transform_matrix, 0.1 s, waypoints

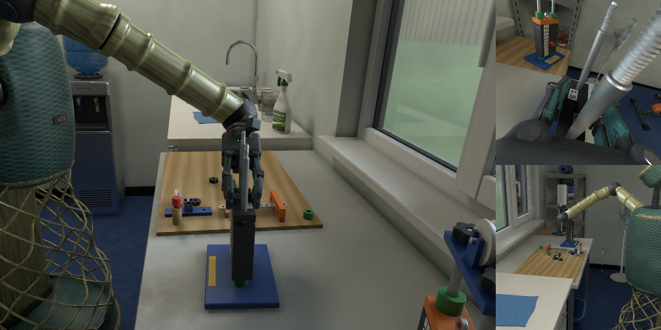R 902 -345 193, 30 -84 -45, -94 -34 0, 40. Base. Camera 1065 -971 494, -23 91 -35, 97 26 4
matrix: 0.155 -0.942 0.299 0.902 -0.421 -0.336 -0.842 -0.345 0.894 0.004 -0.449 0.193; gripper: 0.040
base: 0.000 0.000 0.000

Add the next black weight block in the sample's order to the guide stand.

matrix: 0.142 -0.945 0.296 0.901 -0.426 -0.328 -0.843 -0.345 0.893 -0.007 -0.449 0.190; gripper: 0.028
